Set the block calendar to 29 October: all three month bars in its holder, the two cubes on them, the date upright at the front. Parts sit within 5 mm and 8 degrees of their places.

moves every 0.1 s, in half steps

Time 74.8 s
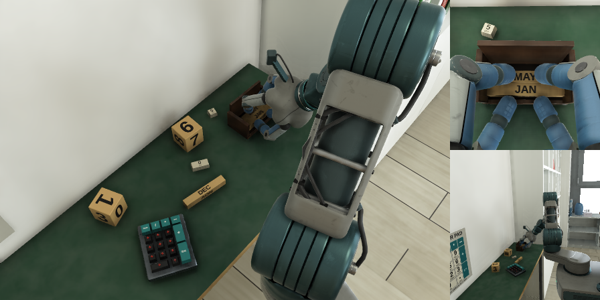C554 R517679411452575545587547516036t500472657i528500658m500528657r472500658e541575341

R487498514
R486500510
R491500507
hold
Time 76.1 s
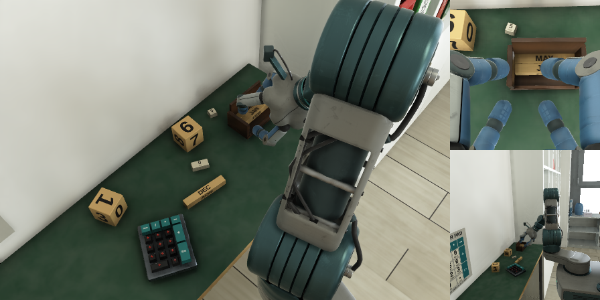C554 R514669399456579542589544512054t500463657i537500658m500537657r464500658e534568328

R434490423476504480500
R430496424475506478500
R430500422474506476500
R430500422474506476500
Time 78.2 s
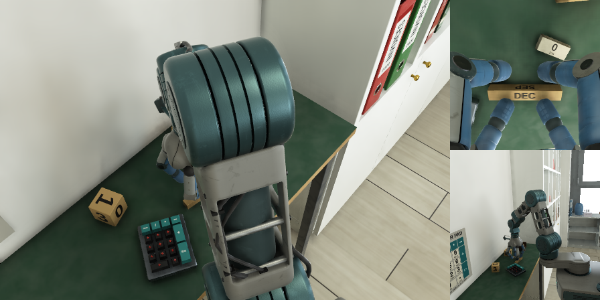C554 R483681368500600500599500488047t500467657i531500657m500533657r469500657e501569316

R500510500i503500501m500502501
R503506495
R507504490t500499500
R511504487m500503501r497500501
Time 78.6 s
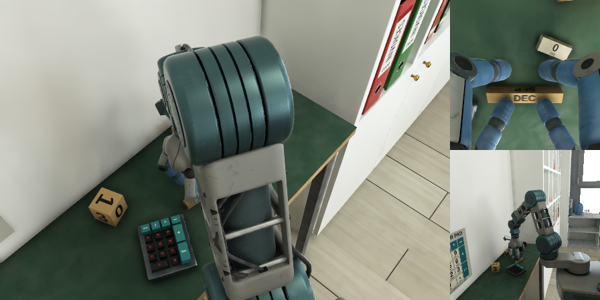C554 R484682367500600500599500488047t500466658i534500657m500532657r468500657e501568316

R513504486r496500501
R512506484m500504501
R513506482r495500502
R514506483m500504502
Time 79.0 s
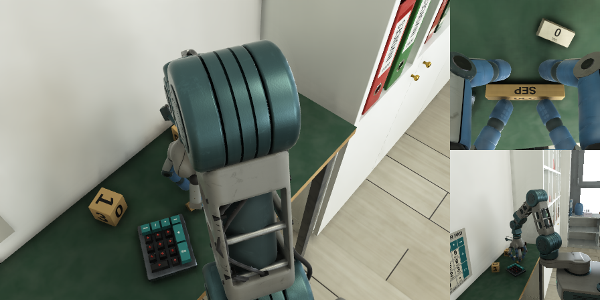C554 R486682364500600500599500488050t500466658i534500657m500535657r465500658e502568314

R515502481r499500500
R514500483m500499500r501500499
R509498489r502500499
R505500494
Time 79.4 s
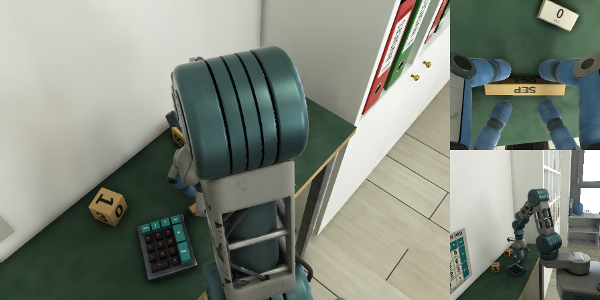C554 R489683361500600500599500488051t500465658i534500657m500536658r465500657e503567311

R501500498
hold
hold
R501504498t500505500i495500500m500494500r505500500
R503508497
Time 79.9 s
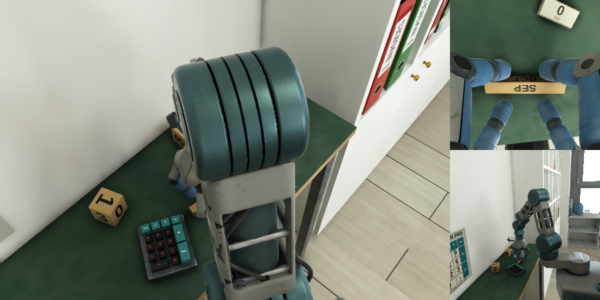C554 R489683360500600500599500488048t500467658i533500658m500534658r466500657e503567311

R501510498t500505500i495500500m500494500r505500500
R502510499t500505500i495500500m500494500r505500500
R500506500t500505500i495500500m500494500r505500500
R500502500t500505500i495500500m500494500r505500500
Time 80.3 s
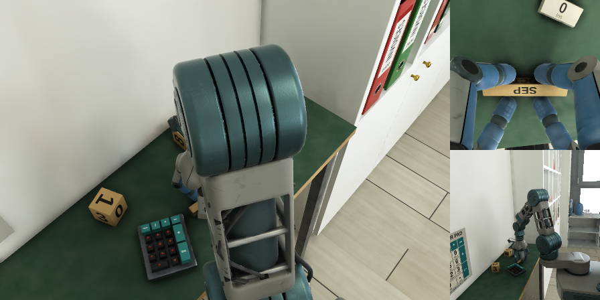C554 R490685360500600500599500488033t500474658i527500658m500526658r473500657e503567312

Rt500505500i495500500m500494500r505500500
Rt500505500i495500500m500494500r505500500
Rt500505500i499500500m500499500r505500500
R500498500t500502499i496500499m500496498r503500499
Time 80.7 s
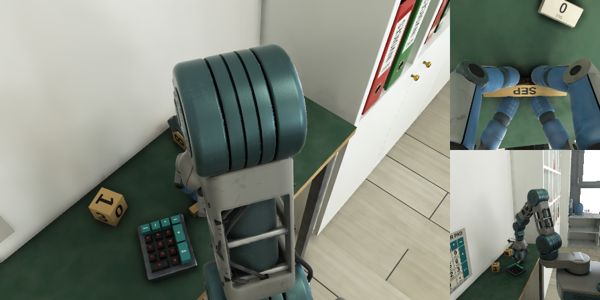C554 R490685360500600500599500488025t500478658i524500658m500523659r477500658e503567312

R500490500t500505497i491500496m500490495r508500496
R500478500500498500500t500508495i486500493m500485492r513500493
R502464501501492502500t500509496i486500493m500485493
R505454503502482501500
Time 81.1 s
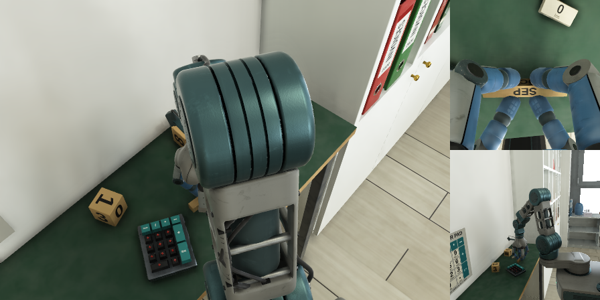C554 R490679360499600501600501492022t500479657i521500657m500520657r479500656e504566309

R512454511505470503500m500487494
R516460518505456503500
R522470527507442504500
R528478532512432505500
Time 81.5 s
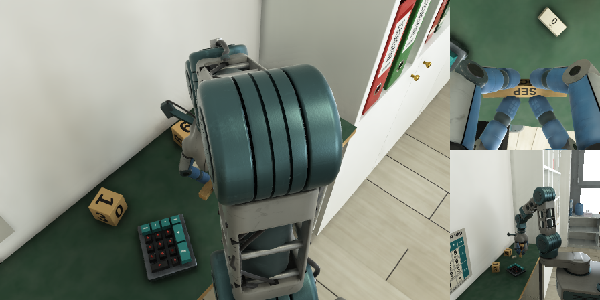C554 R494671365496600505596503528021t500479657i521500657m500520657r479500656e508564304

R533486534513428502500
R533490536513426502500
R533494536515426500500
R535496536516426499500
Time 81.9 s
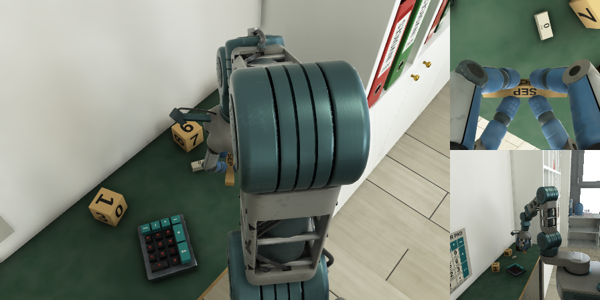C554 R501669372490599512568498574021t500479657i520500656m500519657r479500656e513564305

R533498536518426499500
R534498538518426497500i490500496m500489495
R535498536519426494500
R535500536521428494500
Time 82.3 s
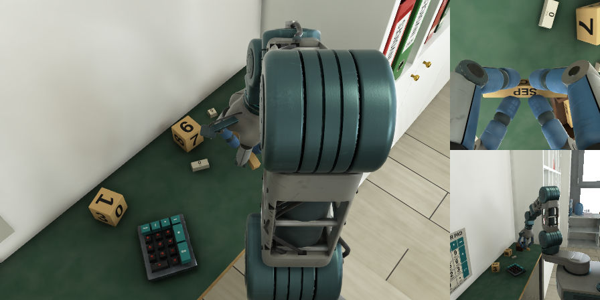C554 R508669380485597519520484597020t500479657i519500656m500519656r479500656e519564309

R533500536521428494500
R533500536523428493500
R534500538525428493500
R535500536526430490500
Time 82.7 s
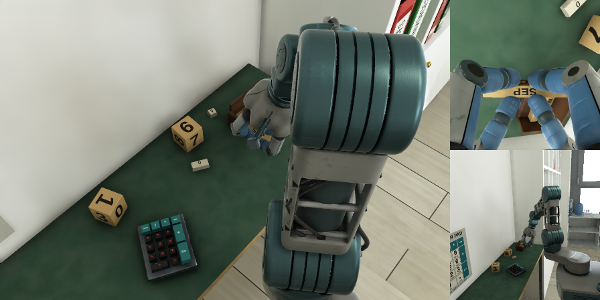C554 R515669388478594525468469589019t500479657i519500656m500518656r479500656e526564314

R535500536526430488500
R533500536528430488500t500508496i492499496m499491496r512499494
R534500538529432485500
R533500536529432485500i493499496m499492496r512499494
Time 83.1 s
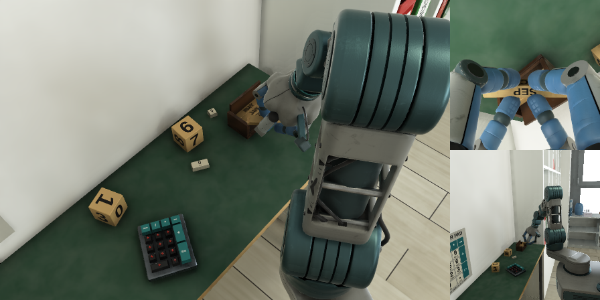C554 R522669396473591532426460554018t500479657i518500656m500517656r479500656e534564320

R529506535529434485500i493499497m499492497r512499495
R523516535529440485500i493499497m499493497r512499495
R508530527525450486500i494498497m499493496r512498494
R495538518521460488500i494498497m499493496r512498494
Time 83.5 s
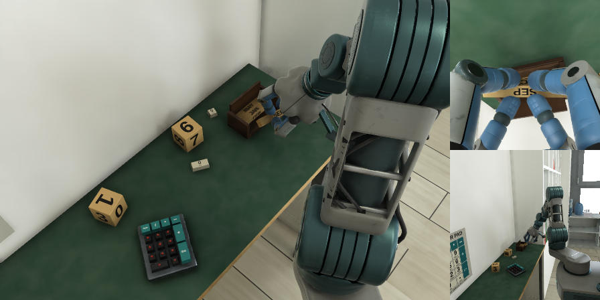C554 R525673403468588536408462512018t500479657i518500655m500517656r479500656e541566328

R493532510514474492500i494498497m498493496r512498494
R493522504509486495500i494498497m498493497r512498494
Ri494498497m498493497r512498494
Ri494498497m498493497r512498494
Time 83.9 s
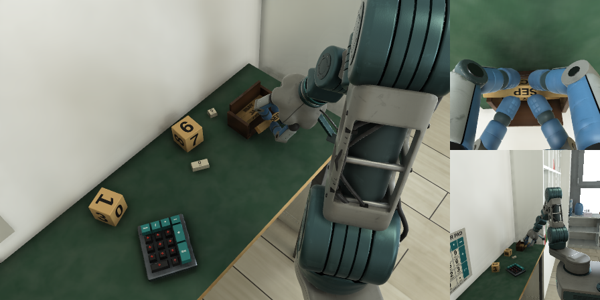C554 R524677404467587538406465500019t500479657i519500656m500518656r479500656e542567333

R500500500500500500500i493498497m498492496r512498494
R500500500i493498497m498492496r512498494
Ri492498496m498492496r512498494
R499502502i492498496m498491496r512498494
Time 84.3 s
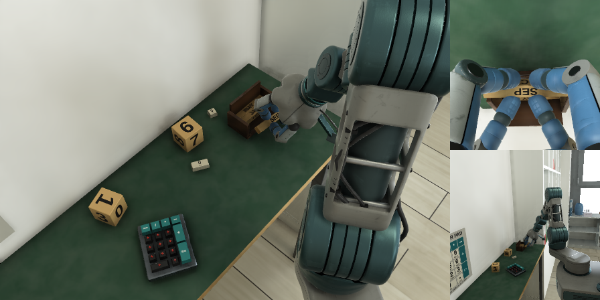C554 R524677404467587538406465500020t500480656i520500656m500519657r479500656e542567333

R495504506498502501500i491498496m498491496r512498494
R490506509i491498496m498490496r512498494
R488506510i490498496m498490496r512498495
R490506507i490498495m498489495r512498494
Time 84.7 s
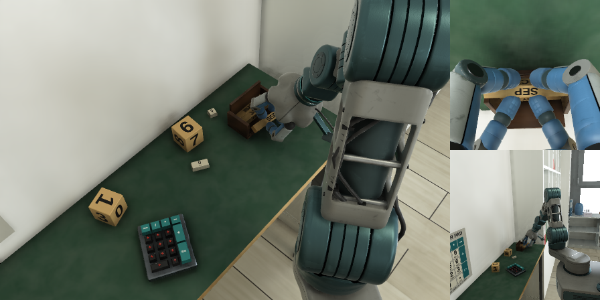C554 R522679406468587538407464501021t500480656i521500657m500520657r479500656e542568335

R489506505i490498495m498489495r512498494
R487504506501496502500i490498495m498489495r512498494
R488504510501492502500i490498496m498489495r512498495
R489506512500488500500i490498496m498489495r512498495
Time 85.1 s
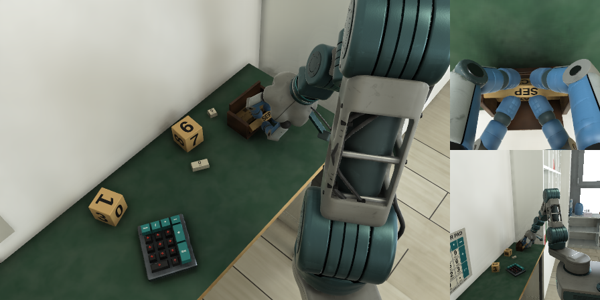C554 R520680407465587536407464498021t500480656i521500657m500520657r479500656e542569338

R489506513500486500500i490498496m498489495r512498495
R491506511500488500500i490498495m498489495r512498494
R495506510i490498495m498489495r512498494
R495506506i490498495m498489495r512498494
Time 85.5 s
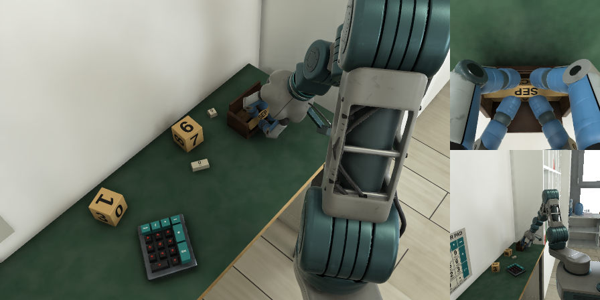C554 R518681410463587534407464491021t500480656i521500656m500520657r479500656e542570342

Ri490498496m498489495r512498494
R500502500i490498496m498489495r512498494
Ri490498496m498489495r512498494
Ri490498495m499489495r512498494
Ri490498495m499489495r512498494
Ri490498495m499489495r512498494
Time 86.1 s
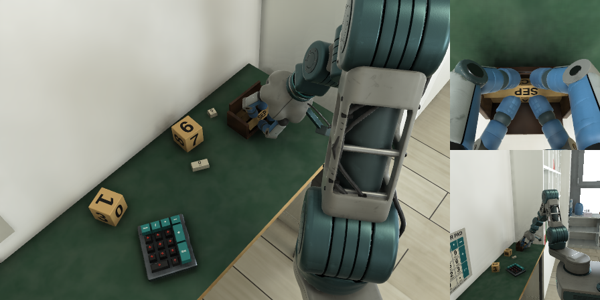C554 R518682410463587534407464491021t500480656i521500656m500520657r479500656e542571342

Rt500506497i492498497m499491496r509498496
Rt500502499i497499499m500497499r503499499
Rt500499500i501500500m500501500r499500500
Rt500497500i503500500m500503500r497500500
Rt500495500i504500500m500505500r495500500
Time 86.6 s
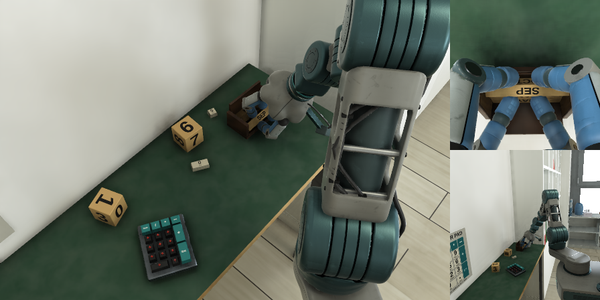C554 R518682410463587534407464491027t500477657i524500657m500523658r476500657e542571342

Rt500490500i510500500m500511499r490500500
Rt500490500i511500500m500511499r490500500
Rt500494500i506500500m500507500r494500500
Rm500502500
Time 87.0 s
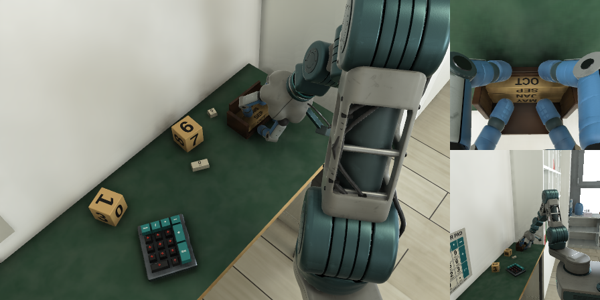C554 R518682410463587534407464491047t500467657i533500657m500533657r467500657e542571342

R501492498t500501501
R505484494
R508476491
R510470491
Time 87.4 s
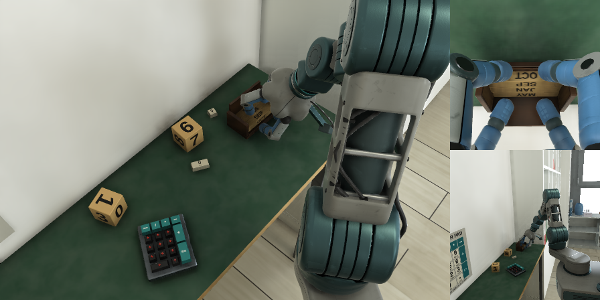C554 R519678408463587534407464492046t500468658i533500657m500533657r467500657e542569340

R509472493
R507480494
R505490496
hold
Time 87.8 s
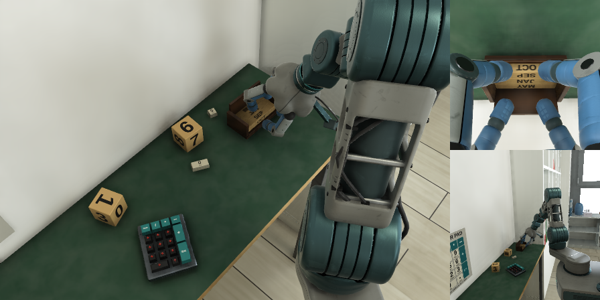C554 R520674407463587534407464492046t500468658i533500657m500533657r467500657e543568335

hold
hold
R505490494t500489500i510500501m500510501r489500501
R509480489
R511466480i509500500m500509500r491500500
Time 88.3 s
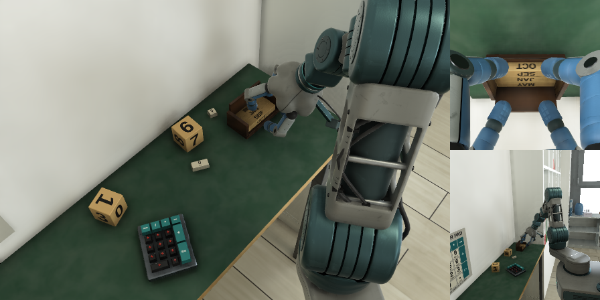C554 R521672406463587534407464492060t500460658i539500658m500539658r460500658e543567333

R499458475500498500500
R460464478501492496500
R418478484500484494500
R395486489499474490500
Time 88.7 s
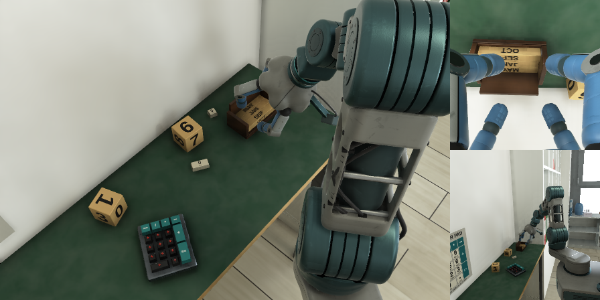C554 R514665402463587533407466486067t500457658i543500657m500543657r456500657e538565325

R395488489500464485500
R395486489502460485500
R393486489502458487500
R397486490501458487500
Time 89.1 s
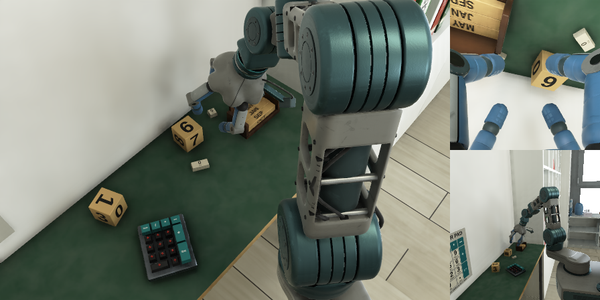C554 R491663399465591523411476460067t500457658i544500657m500544657r456500657e529565326

R408492491501456487500
R436514494501458489500
R464534498500462494500
R487534499499474496500
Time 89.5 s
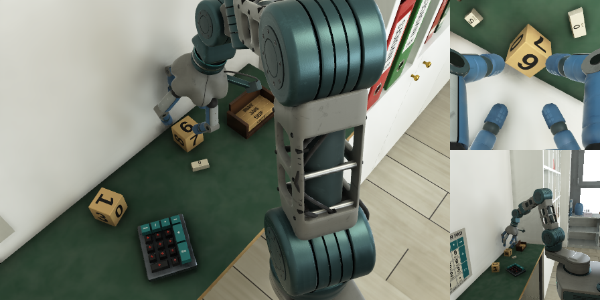C554 R477665398467594512426483435067t500457658i544500657m500544657r456500657e522568333

R498524501499484498500
R500510500
hold
hold
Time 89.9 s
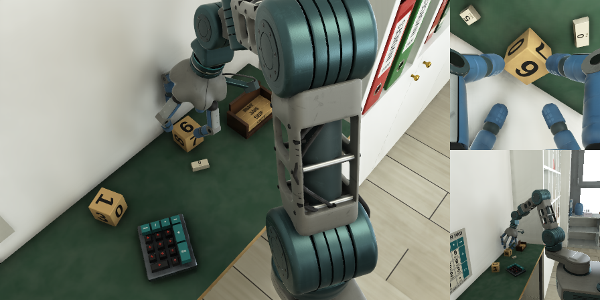C554 R477668398467594510431483430067t500457658i544500657m500544657r456500657e521569336

R500512500502500499500t500501500
R502524499504502501500t500504499i495500499m500495499r505500499
R500532500504502501500t500502500i497500500m500497500r503500500
R500536500504502501500t500504499i495500499m500495499r505500499
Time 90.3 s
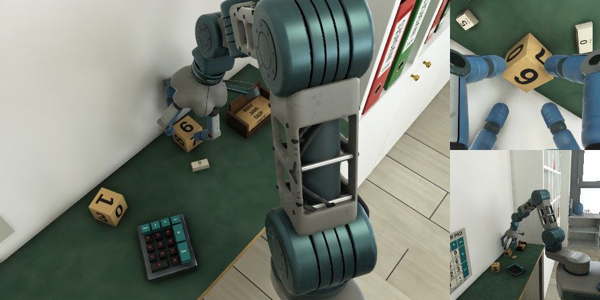C554 R477672398467594512430484430062t500460657i541500657m500541657r459500657e521570337

R501538502t500499500i500500501m500500501r500500501
R500538500504502499500t500499500
R500530500
R501520498
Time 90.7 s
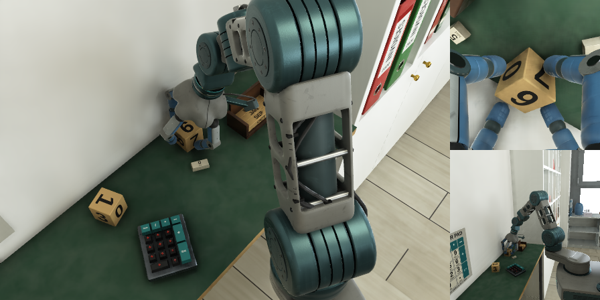C554 R477680398468594514429486431062t500459657i541500658m500541658r459500658e519571340

R510506497496500495500
R521498492494500485500
R535490486491500476500
R546488478488500472500
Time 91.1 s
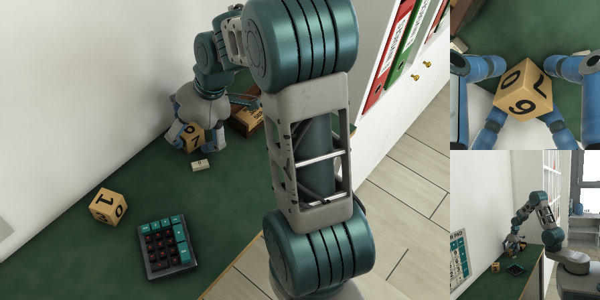C554 R481680396477597510428490431063t500459657i541500658m500541658r459500658e518571339

R550486479487500470500
R548488480487500468500
R535490484488500474500
R520494490493500483500
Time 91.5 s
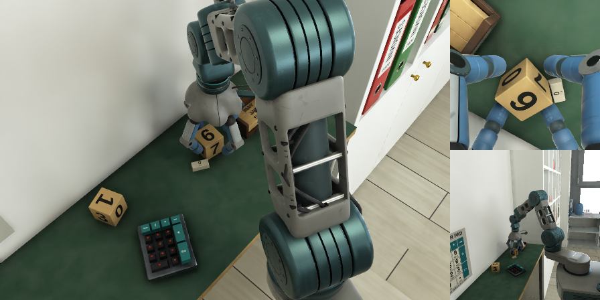C554 R491678392496600501427498432063t500459657i541500658m500541658r459500658e516570337

R511498495
R504498499499500496500
hold
hold
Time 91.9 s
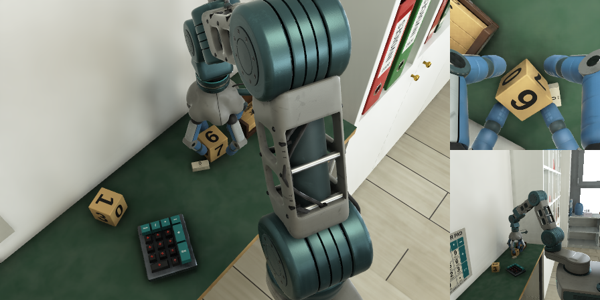C554 R493678391500600500427500432063t500459657i541500658m500541658r459500658e515571337

hold
R500490500500502500500t500497501i503500500m500502500r498500500
R500478500500504500500t500497501
R503470495500506500500t500498500
